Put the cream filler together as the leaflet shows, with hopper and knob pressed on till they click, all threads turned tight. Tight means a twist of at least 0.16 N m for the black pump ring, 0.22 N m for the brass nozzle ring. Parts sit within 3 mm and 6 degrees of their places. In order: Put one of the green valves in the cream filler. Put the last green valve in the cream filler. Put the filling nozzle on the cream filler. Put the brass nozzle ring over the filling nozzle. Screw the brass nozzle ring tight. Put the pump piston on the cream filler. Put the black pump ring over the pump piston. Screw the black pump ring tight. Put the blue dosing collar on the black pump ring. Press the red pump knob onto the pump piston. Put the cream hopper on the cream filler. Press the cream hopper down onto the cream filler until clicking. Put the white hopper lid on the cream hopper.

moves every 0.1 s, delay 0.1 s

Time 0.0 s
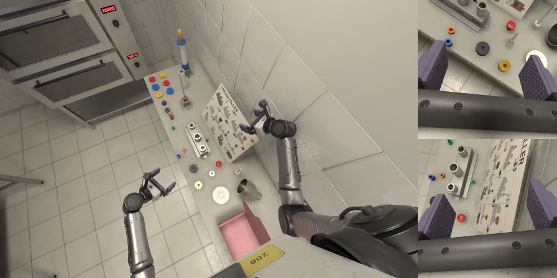C569 R545677343443561555569499573094e575661236 L450704279555550567578497438094e454661175 E474569

hold
R498498493500499501500 L500500499497506503500
R494495482501498502500 L501501497493515507500
R489491469502497503500 L498502493490527513500
R485488460503496504500 L496502487487537520500
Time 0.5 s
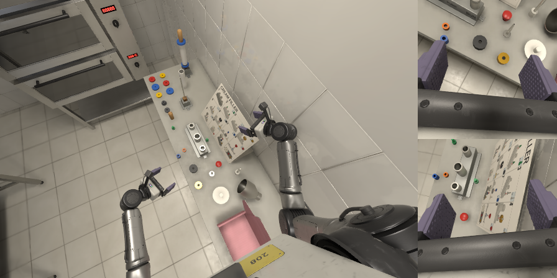C569 R544676339442560555568499574094e575661233 L450704279559556559572498430094e450661176 E474569

R484486455504495505500 L491501482487543525500
R484486453504495505500 L487499479490545528500
R484486453503495506500 L483498476495546529500
R484486453503495506500 L480497474500546530500
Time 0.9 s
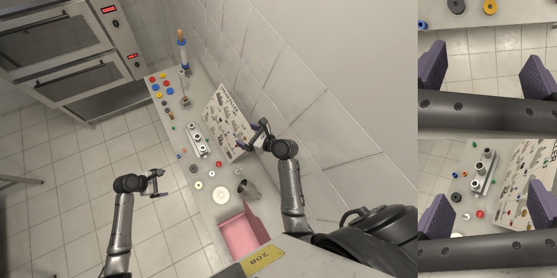C569 R537670318434553553563499578094e574660216 L446704271552585507514500401094e431657186 E474569

R484486453503495505500 L478495473505545529500
R484486453504494505500 L476494472510545527500
R484486453504494505500 L475493471511545521500
R484487453503495505500 L476492471510545514500
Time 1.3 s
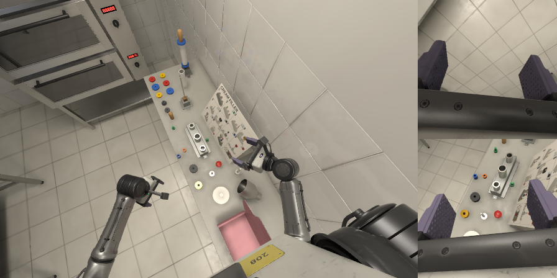C569 R531664299426545550556500583094e574654197 L436702259511599494449501414094e415650184 E474569

R484487455503495505500e516475461 L477491469507545507500
R485487456503495505500e525474465 L477491467503545502500
R489489463503496505500e519477471 L478491466500545500500
R491492473502497504500e508482478 L476490466500545500500
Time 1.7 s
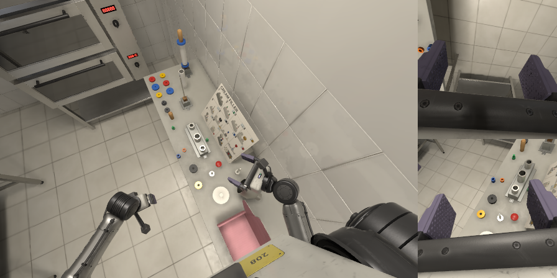C569 R525658280420537547551500586094e579643180 L427698246500600500407500464094e399638172 E474569

R494495485501498502500 L476490466496545500500
R497498494 L476490465491545501500
L476491465487545503500
L475490465485545506500
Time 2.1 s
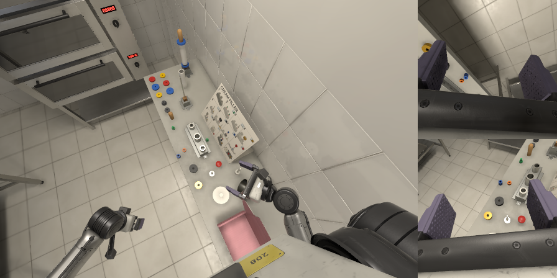C569 R523656274418535546549500587094e581638174 L418695233498600495402499521094e386623165 E474569

L476491467485545509500
L476491470487545512500
L477492473489545514500
L479492476492545515500
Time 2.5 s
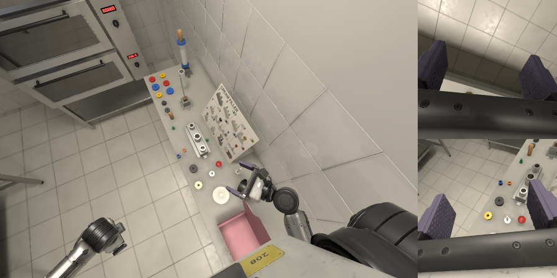C569 R523656274418535546549500587094e581638174 L407690217473595482443499582094e381613162 E474569

L482492481495545516500
L484493485497544517500
L487494490500544518500
L490495494503545517500
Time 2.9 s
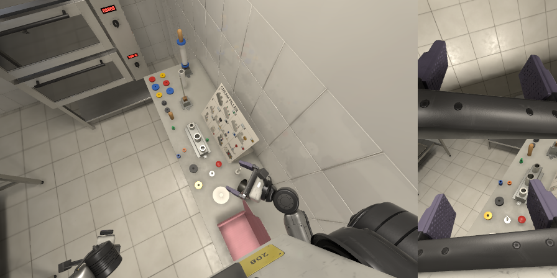C569 R523656274418535546549500587094e581638174 L399687209446584503505499600094e379606157 E474569

L494496497504539515500
L498497500505530511500
L500498502504519506500
hold
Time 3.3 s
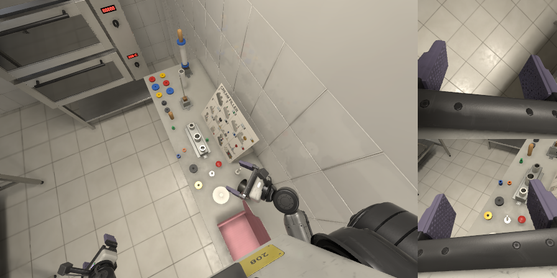C569 R523656274418535546549500587094e581638174 L397686208441572538554500584094e378599151 E474569

L500500501
hold
L500500501500500500500
Re507500502
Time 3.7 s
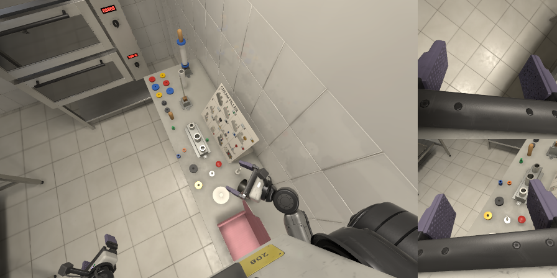C569 R523656274418535546549500587094e581638174 L397686209442571540557500582094e378598150 E474569

Re516500504
hold
hold
hold
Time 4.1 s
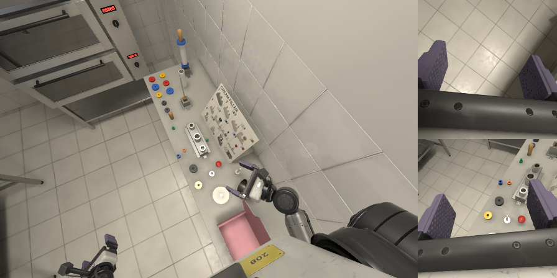C569 R523656274418535546549500587094e585638175 L397686209442571540557500582094e378598150 E474569

B500500499
B501500494
B502500486
B503500478
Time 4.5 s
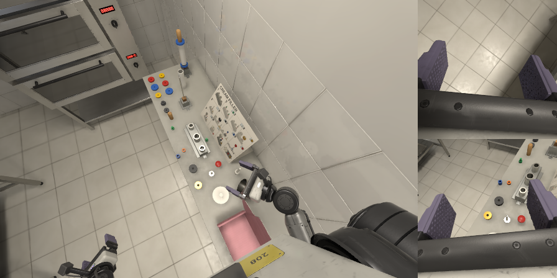C568 R521655275419535547550500587094e582637175 L395684211443571541558500581094e375597153 E474569

B504500470
B505500462
B506500454
R500500500 B507501447
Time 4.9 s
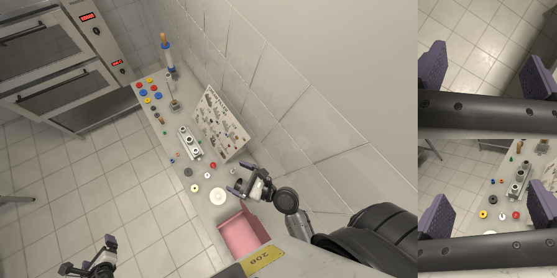C569 R524652272420535548551500586094e583634172 L396682211443571542559500580094e376594150 E474569

B508501441
B509501436
B510502431
B511503426
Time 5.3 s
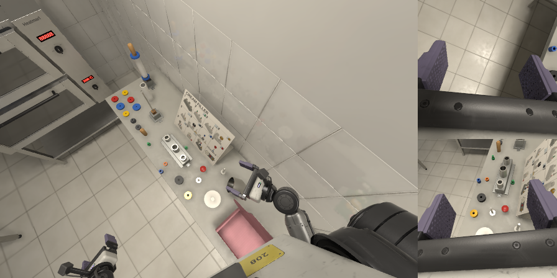C568 R523655275420535549552500586094e583636175 L395684214443571542560500580094e375597152 E474569

B512504421
B512505418
B512506416
B512506416
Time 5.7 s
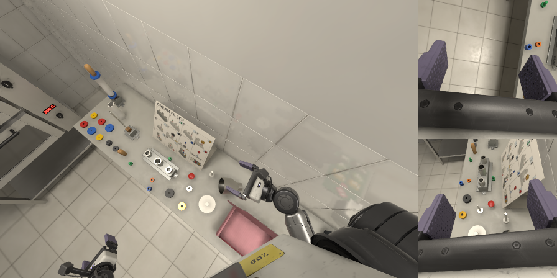C569 R519653277418535546549500587094e580635177 L393683212442571541557500582094e373595154 E474569

B512507415
B511508415
B510508416
B509508417
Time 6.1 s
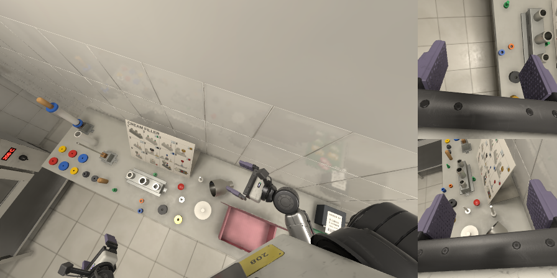C569 R523656275419535547550500587094e584638175 L397685211442571541558500582094e377598153 E474569

B508509420
B507509424
B507508428
B506508432
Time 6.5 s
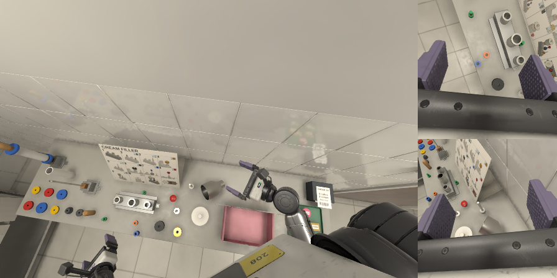C569 R521655272418535546549500587094e584637173 L396684207442571540557500582094e377597149 E474569

B504508439
B504507445
B503506451
B502505458
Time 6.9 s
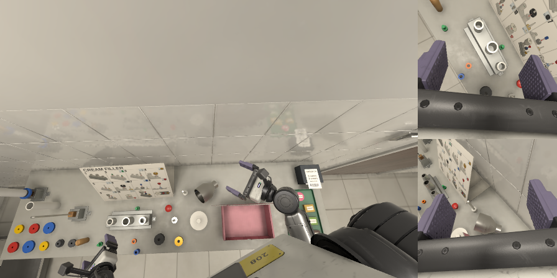C569 R525657275419535548551500586094e585638175 L398686213443571542559500581094e378598153 E474569

B502504466
B501503474
B500502482
B501501491
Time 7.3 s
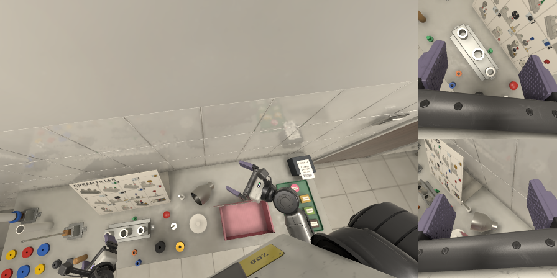C569 R524659277418535545548500588094e587641178 L399688211442571540556500583094e380601151 E474569

hold
hold
hold
L500500500
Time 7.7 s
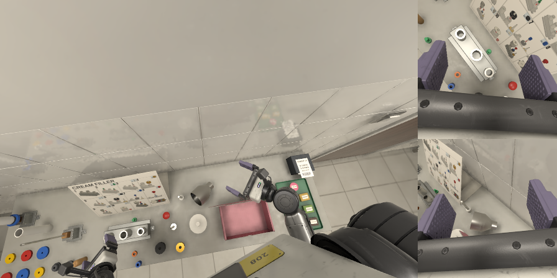C569 R524659277418535545548500588094e587641178 L399688210442571539556500583094e380601151 E474569

hold
hold
R500502500 L500502500
R500508500e500508500 L500508500e500508500
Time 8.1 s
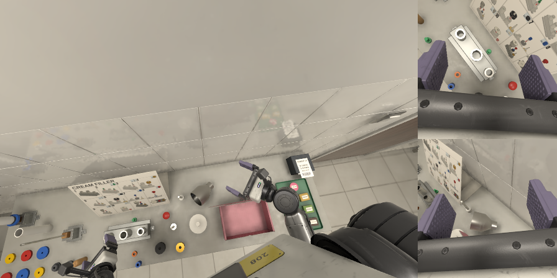C569 R524659277418535545548500588094e587641178 L399688210442571539556500583094e380601151 E474569

R500516500e500517500 L500516500e500517500
R500523500e500523500 L500523500e500523500
R500527500e501522501 L500527500e501526501
R500526500e501521501 L500526500e501525501
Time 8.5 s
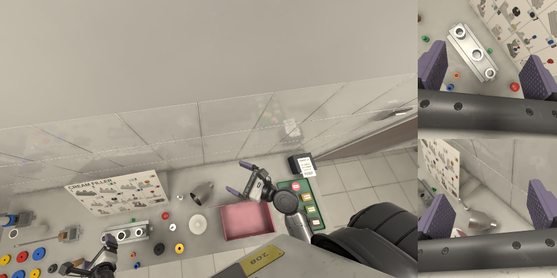C568 R522658277418535546549500587094e584638177 L396687213442571541557500582094e377598154 E474569

R500522500e500521500 L501522500e500522500
R500520500e500521500 L500520500e500521500
R500520500e500521500 L500520500e500520500
R500516500e499520499 L500516500e499517499
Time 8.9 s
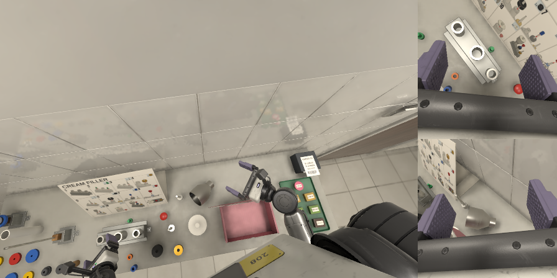C569 R523658273418535546549500587094e585636174 L397687208442571540557500582094e378598150 E474569

R500508500e498515499 L500508500e499510499
hold
R500500500
hold
